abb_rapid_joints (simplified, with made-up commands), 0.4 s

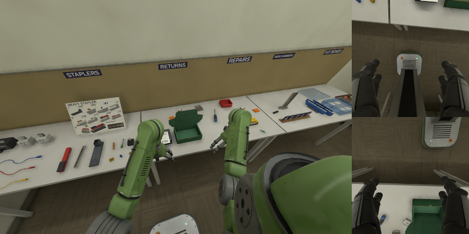R joints 35 -29 88 53 121 146 -3, 392 -411 234, 0 0 -100, 0 100 0, 126, tips 18 -74 147, 18 74 147, -18 74 147, -18 -74 147. L joints -34 -30 95 52 107 163 -129, 388 -8 284, 0 0 -100, 0 -100 0, 126, tips 18 74 147, 18 -74 147, -18 -74 147, -18 74 147. Torso joints 822. Base. Camera 108 -20 871, 68 -20 -71, -28 -96 0
T_ROB_R: MoveAbsJ [34.7,-28.6,87.8,52.6,121.5,146.0,-3.3], v10, fine, tool0;
T_ROB_R: g_MoveTo 126.1;
T_ROB_R: Set_thumb [18.4,-73.8,146.7];
T_ROB_R: Set_index [18.4,73.6,146.7];
T_ROB_R: Set_middle [-18.4,73.6,146.7];
T_ROB_R: Set_ring [-18.4,-73.6,146.7];
T_ROB_L: MoveAbsJ [-34.0,-29.7,95.3,52.2,106.8,162.9,-129.2], v10, fine, tool0;
T_ROB_L: g_MoveTo 126.1;
T_ROB_L: Set_thumb [18.4,74.0,146.6];
T_ROB_L: Set_index [18.4,-74.1,146.5];
T_ROB_L: Set_middle [-18.4,-74.1,146.5];
T_ROB_L: Set_ring [-18.4,74.1,146.5];
Set_torso [821.8];
Set_base [0.0,0.0,0.0];

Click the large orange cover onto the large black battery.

T_ROB_R: MoveAbsJ [34.8,-28.2,87.6,52.3,121.5,146.0,-3.3], v200, fine, tool0;
T_ROB_L: MoveAbsJ [-34.1,-29.3,95.2,51.8,106.7,162.9,-129.2], v200, fine, tool0;
Set_base [40.4,-63.2,-0.5];
